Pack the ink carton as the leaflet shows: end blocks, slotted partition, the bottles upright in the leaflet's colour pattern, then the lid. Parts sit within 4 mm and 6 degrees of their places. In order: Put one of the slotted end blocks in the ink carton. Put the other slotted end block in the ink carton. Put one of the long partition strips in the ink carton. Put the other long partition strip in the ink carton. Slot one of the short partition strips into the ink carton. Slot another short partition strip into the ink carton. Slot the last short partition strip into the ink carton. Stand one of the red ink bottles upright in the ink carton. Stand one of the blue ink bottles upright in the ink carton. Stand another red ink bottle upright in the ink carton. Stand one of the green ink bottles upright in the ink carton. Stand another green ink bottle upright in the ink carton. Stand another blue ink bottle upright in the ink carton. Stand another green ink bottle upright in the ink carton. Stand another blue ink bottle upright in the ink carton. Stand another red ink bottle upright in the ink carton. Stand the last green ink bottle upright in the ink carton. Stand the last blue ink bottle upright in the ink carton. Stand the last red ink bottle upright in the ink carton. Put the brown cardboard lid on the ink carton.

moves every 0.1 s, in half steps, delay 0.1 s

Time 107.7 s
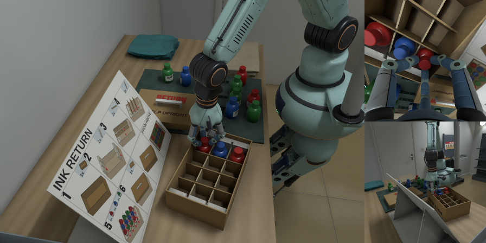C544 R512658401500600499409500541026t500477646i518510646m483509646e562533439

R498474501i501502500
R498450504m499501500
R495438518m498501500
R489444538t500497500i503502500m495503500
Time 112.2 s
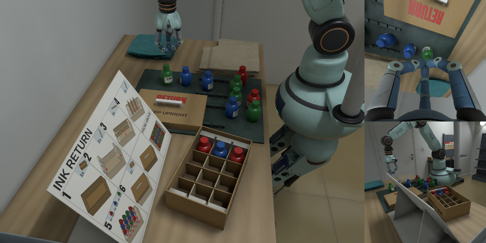C544 R485630485498600501409498540002t500490643i509505642m494503641e564526474

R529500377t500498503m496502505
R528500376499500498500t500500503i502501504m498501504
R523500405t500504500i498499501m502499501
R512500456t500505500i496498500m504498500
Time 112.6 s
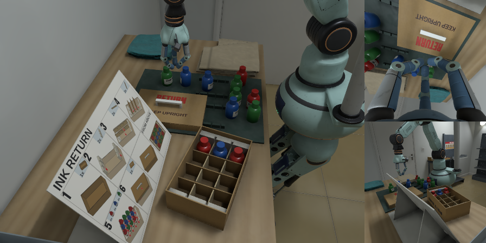C544 R491629458498600501409498540008t500489647i512507647m490505647e568523465

Rt500505500i495497500m504498500
Rt500504500i495497500m504498500
R498504508500500500500t500489500i507504500m491505500
R493510526t500483499i515508499m484509499
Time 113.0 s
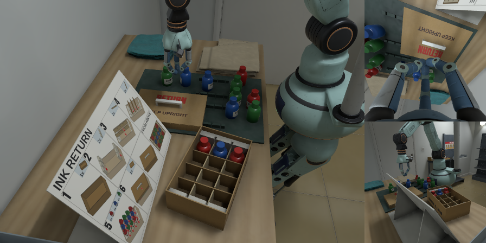C544 R492629456499600500409499541001t500493647i508505647m493505648e568523465

R485516553t500482499
R477526580
R472532598499500498500i504503500
R470534602
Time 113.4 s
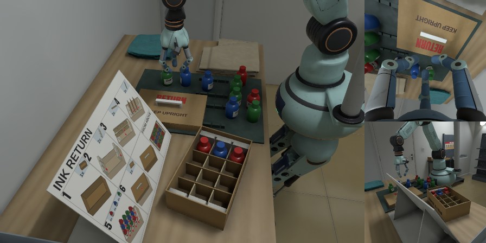C544 R489633466499600501409499541034t500475646i522512646m479513646e564525469

R469534605
R471534604500502500500
R473532597
R477530578
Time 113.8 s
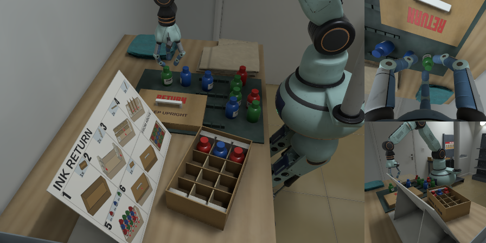C544 R482641492500600499409500541037t500474646i523513646m477514646e554534480

R485526553
R491524530
R496520512
R499512503
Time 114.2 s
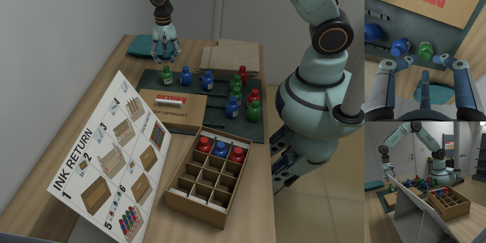C544 R479647502500600500409500541037t500474646i523513646m477514646e551539484

R500506500
hold
R500502500
hold
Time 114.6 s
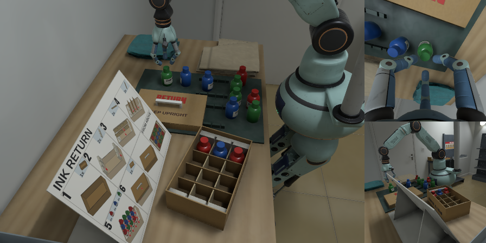C544 R479648502500600500409500541037t500474646i523513646m477514646e551539484

hold
R502518499
R502538499501498502500t500505500i496498500m504497500
R501540497t500509500
R499530498t500504500i496498500m504497500
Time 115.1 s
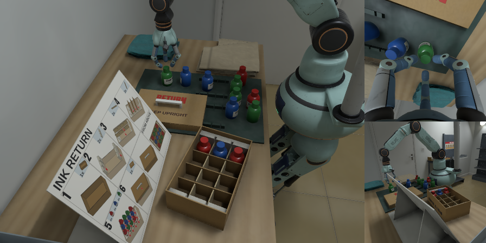C544 R479654502499600500409499541033t500476646i521513646m479513647e549541484

R500518500t500504500i496497500m504498500
Rt500499500i496497500m504498500
Ri496497500m504498500
Rt500503499i497498498m503498498
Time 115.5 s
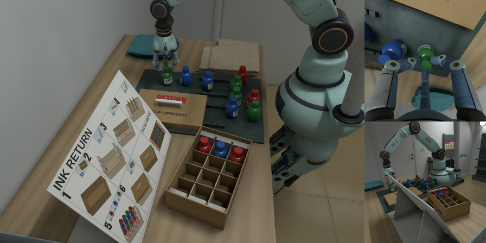C544 R479657502499600500409499540024t500480646i518510647m483510647e548542485

R500494500i496498497m504498497
R500474500t500504498
R502446499t500504498i495497497m505497497
R504416488t500505498i494497497m506497497
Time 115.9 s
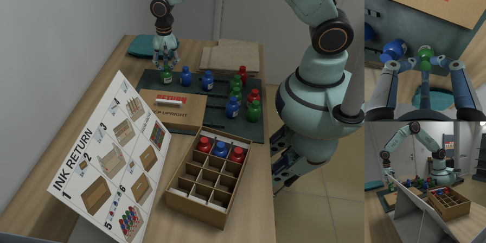C544 R479653502499600500409499541023t500481646i517510646m483509646e550539484

R507396474t500506498i493496497m507496497
R515406444i492496497m508496497
R523426415t500507497i491495496m509495496
R528456395
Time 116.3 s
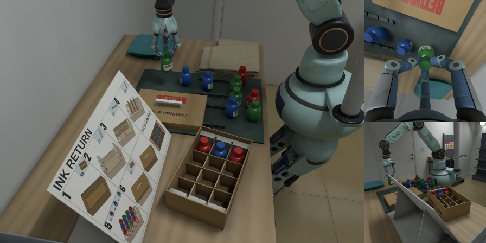C544 R481633493499600501409499541022t500482646i517509646m484509646e560529478

R529482385
R529494382
R529498382
R529500382
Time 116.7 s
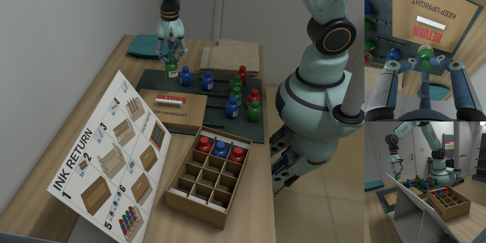C544 R487629471499600501409498540021t500482646i517509646m484509646e565525470

R529500382
R531500381
R531500381498500501500
R531498381
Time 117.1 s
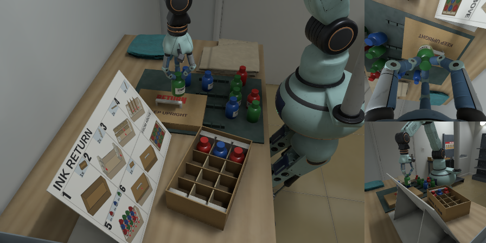C544 R493629445499600501409499541021t500482646i517509646m484509646e568523462

R531498381
R529500382
R528500380
R529498382
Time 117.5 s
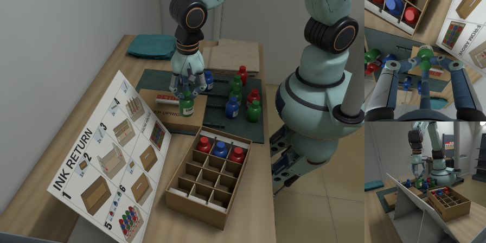C544 R500629416498600501409498541021t500482646i517509646m484509646e569525449

R530500386
R525504404
R518508426
R511512455
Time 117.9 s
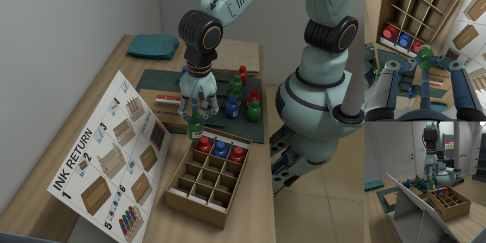C544 R506630393499600500409499541021t500482646i517509646m484509646e568528440

R506516479
R501512494i490496496m509496496
R499508498
hold
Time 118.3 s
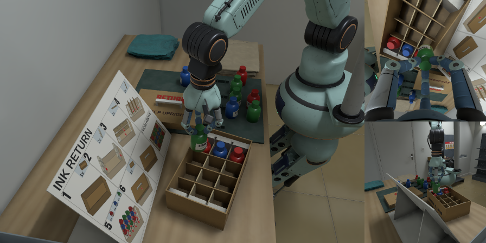C544 R507632388499600500409499541021t500482646i516510646m484510646e568529438

hold
hold
R500514500499500498500
R499532498498500497500
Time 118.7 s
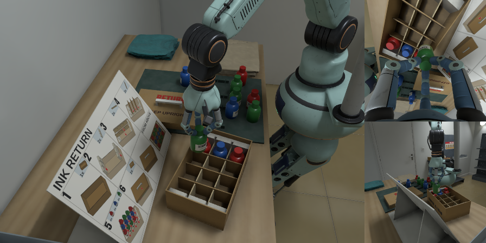C544 R507633388499600500409499541021t500482646i516510646m484510646e567530437

R497538499498500497500
R496532501
R498520501
R498514501
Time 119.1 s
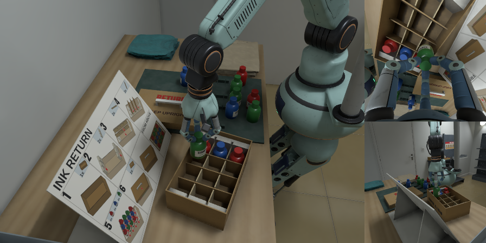C544 R506640388501600499409501541021t500482646i516510646m484510646e564533436

R500520500
R500530500
R500544500
R499554498
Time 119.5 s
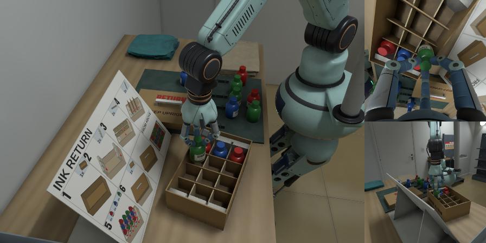C544 R506646388501600499409501541021t500482646i516510646m484510646e562535434

R500556500
R500548500t500505498i493497497m507497497
R502530499t500502499i498499499m502499499
R502512499t500499500i501501500m499501500
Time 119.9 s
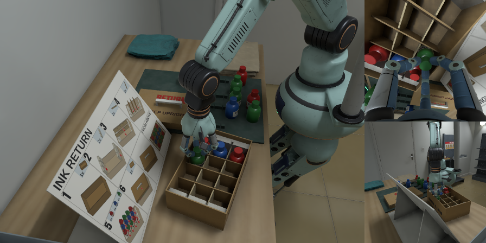C544 R506657388501600499409501541022t500482646i516510646m484510646e558540432

R500502500t500497500i503502500m497502500
Ri502501500
hold
Ri501501500
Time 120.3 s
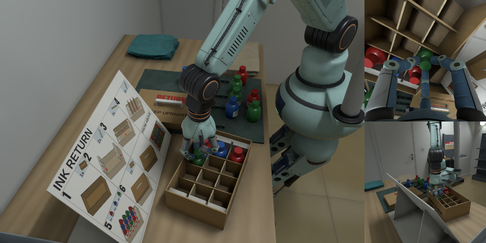C544 R506658388500600499409501541026t500479646i518510646m482510645e558540432

R500496500
R500474500i501502500
R501450504i501501500
R506440520t500498501
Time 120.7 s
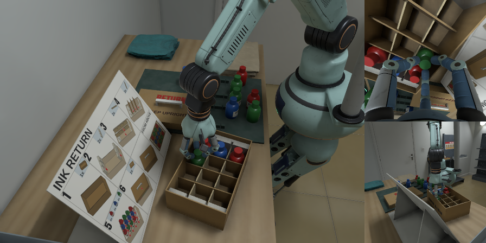C544 R506654388500600498409501541028t500479646i519512646m481511646e560537433

R515446540500498500500t500495501i503501501m497502501
R524468568500496500500i503501501m496502501
R531490593500494500500
R536500608500494500500i502501500
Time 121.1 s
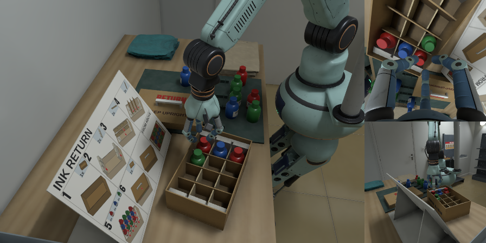C544 R509645397500600498408501539034t500475647i521512646m479513646e565530440

R540500618500494500500m499500500
R541500622502492499500
R539500620502492499500
R541500622502494499500
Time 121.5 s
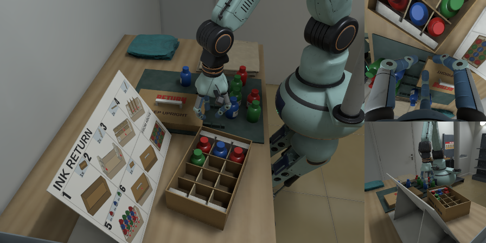C544 R519645425500600498406501534037t500474647i523513646m477513646e575520456

R541500619503494501500
R542500621503494501500
R541500622502494499500
R538502619502494499500
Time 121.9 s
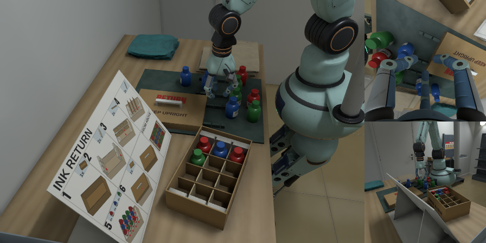C544 R528645451499600498404500529037t500474647i523513646m477513646e584515466

R536502611503494501500
R531500590503494501500
R521500563
R508500533502498499500
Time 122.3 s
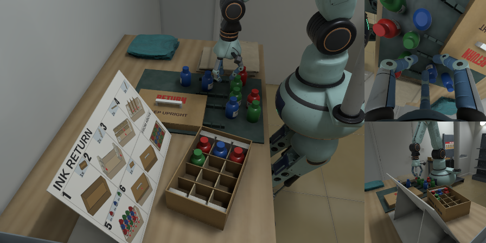C544 R536645473499600498403499525037t500474647i523513646m477513646e590513472

R502500511
hold
hold
hold
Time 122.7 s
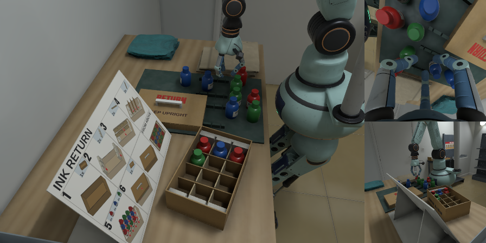C544 R536645475499600499403500525037t500474647i523513646m477513646e590513472

B496504500
B488511500
B480519500
B473525500
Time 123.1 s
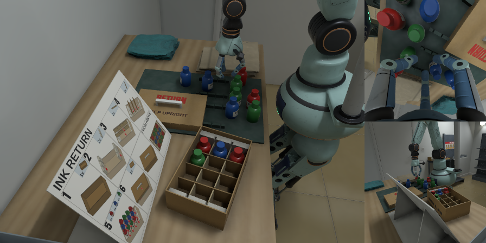C544 R538645472500600499403500525037t500474647i523513646m477513646e593513467

B468530500
B466532500
B466532500
B468529500
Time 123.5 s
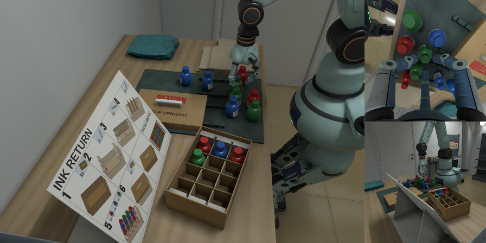C544 R550645456499600499403500525037t500474647i523513646m477513646e605513451

B472526500
B479520500
B487513500
hold
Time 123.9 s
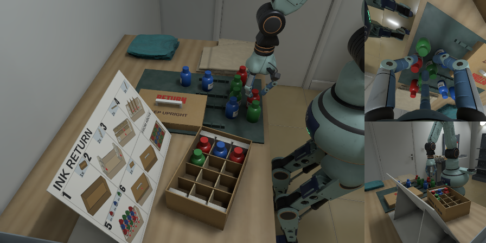C544 R559645445499600499403499525037t500474647i523513646m477513646e612513442

hold
hold
hold
hold
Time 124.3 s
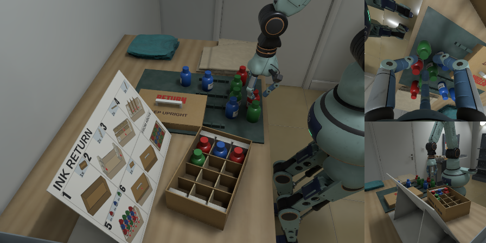C544 R559645444499600499403500525037t500474647i523513646m477513646e613513440

hold
hold
hold
R503516501
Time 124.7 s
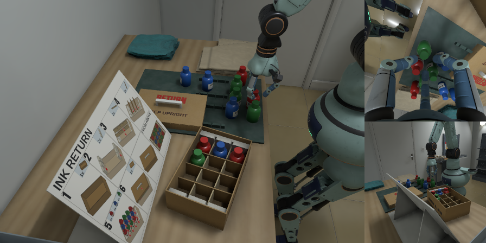C544 R560645444499600499403500525037t500474647i523513646m477513646e613513440

R504534499501500502500
R503540501
R503538501t500505500i496498500m504498500
R503534501502500499500
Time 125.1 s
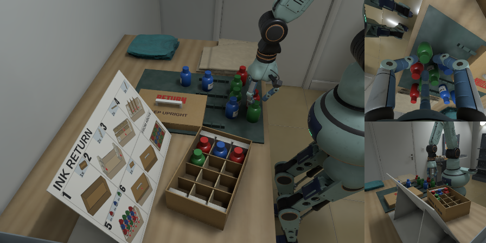C544 R560652444499600499403499525037t500474647i523513646m477513646e606516441

R503526501t500505500i496498500m504498500
R500514500t500505500i496497500m504497500
Rt500504500i496497500m504497500
Rt500503500i496497500m504498500
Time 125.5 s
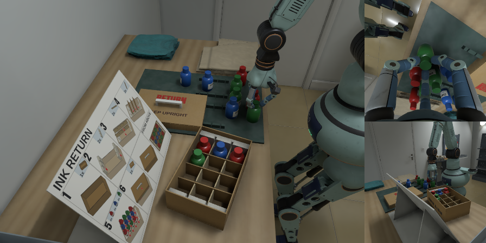C544 R561656444499600500403499525025t500481647i518511647m482510647e603517441

Rt500503498i497498498m503498498
R500496500t500506497i493496496m507496496
R500476500t500508496i490494494m510494494
R499448498
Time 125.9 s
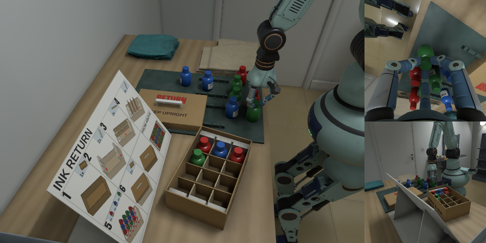C544 R560654444499600500403499525022t500482646i517510646m484509646e605516441

R496420491500496500500
R491402479500492500500m509495496
R479406454500482500500
R468426427500472500500
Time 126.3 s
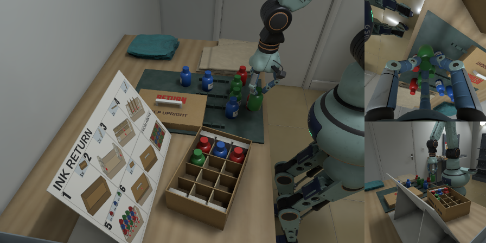C544 R558635439498600500402498518021t500482646i516510646m484509646e621511439

R458456408500464500500
R453480397500460500500
R449494392500458500500
R450500389499458498500
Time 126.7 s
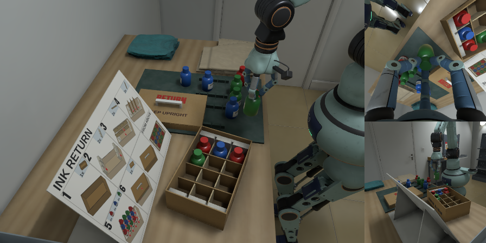C544 R548629417498600501401498489021t500482646i516510646m484509646e616512435

R451502391497458499500
R450502389498458501500
R449502392498460501500
R453502394498460501500
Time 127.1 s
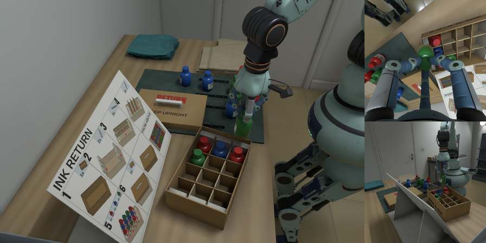C544 R539629396499600501407499463021t500482646i516510646m484509646e606516428

R461506413498466501500
R470510433498474501500
R481514460498484501500
R491516482498492501500
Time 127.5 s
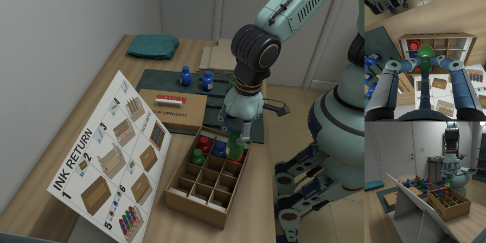C544 R531631378498600500419499442021t500482646i516510646m484509646e595523418

R497514495
R499508498
hold
hold
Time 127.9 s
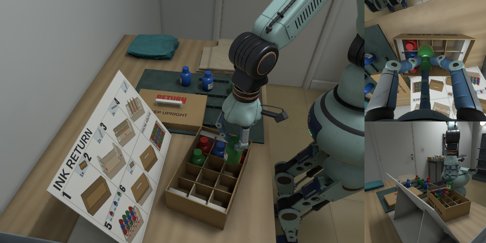C544 R530633377498600500419498441021t500482646i516510646m484509646e594524417

hold
R502524499501500497500
R505548497503502493500
R505544497
R503528498
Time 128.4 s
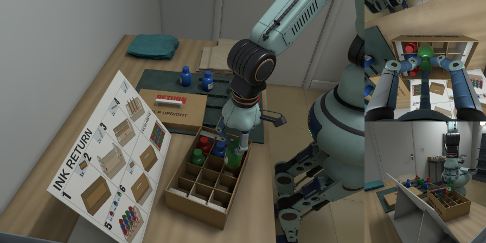C544 R531638377500600501419501441021t500482646i516510646m484509646e592526415

R503524501
R501532502i492494496
R500546500
R499556498
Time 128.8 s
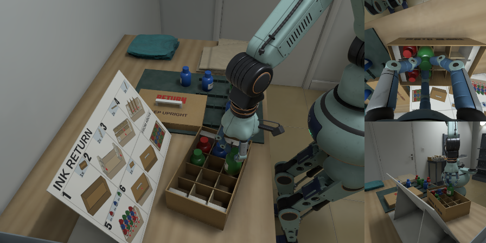C544 R531646377501600501419501442021t500482646i517509646m484509646e587529413

R500554500
R500548500t500506497i494496497m506496497
R500530500t500502499i498499499m502499499
R500512500t500499500i501501500m499501500
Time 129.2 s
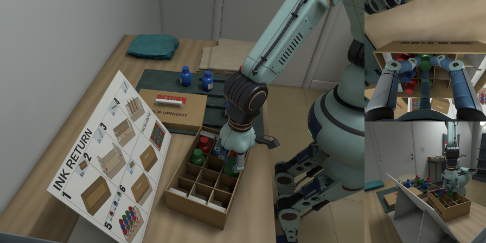C544 R531657377501600501419501442022t500482646i517509646m484509646e583534410

Rt500497500i503501500m497502500
Ri502501500
hold
hold
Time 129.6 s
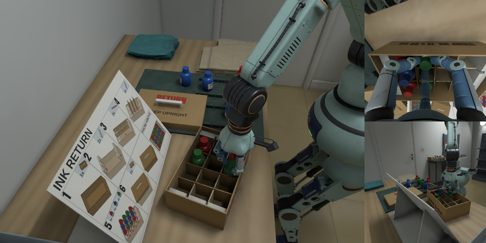C544 R531658377501600501419501442027t500479646i518510646m481511646e583534410

R501474502i502501500
R502446506t500496500i505503500m498501500
R507434532500502500500t500495500m497502500
R509442561500504500500i503501501
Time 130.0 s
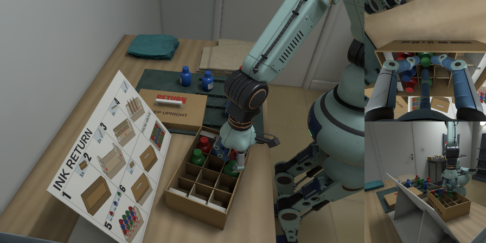C544 R532651378501600501419501442031t500477646i521512646m480512646e588529414

R512464590500506500500m498501501
R514488611500508500500i500500501
R516500621500508500500
R516500624500508500500
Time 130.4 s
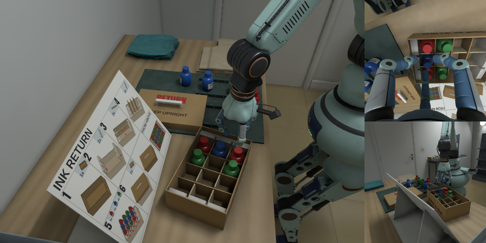C544 R534644399500600500416500446037t500474646i523513647m477513647e594522426

R518500628501508502500
R517500626501508502500
R517500626500510500500
R516502621500510500500
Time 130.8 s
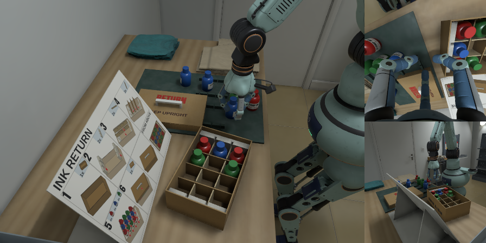C544 R538644426499600499413499451037t500474646i523513647m477513647e599519436

R513504606501508502500
R511508584501506502500
R506514552
R504518524
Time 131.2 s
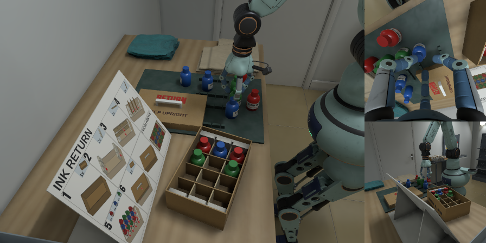C544 R541645447498600498410498456037t500474646i523513647m477513647e600518442

R501514509502500499500
R498508501
hold
hold
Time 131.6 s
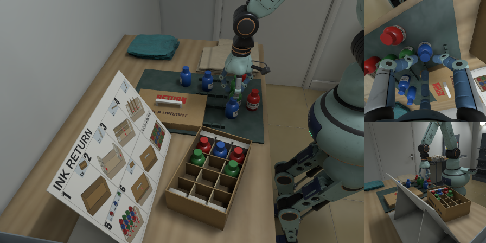C544 R541648449499600499410498456037t500474646i523513647m477513647e599519443

hold
R498518501
R497536502502502499500t500505501i495497500m505497500
R497542502t500509501
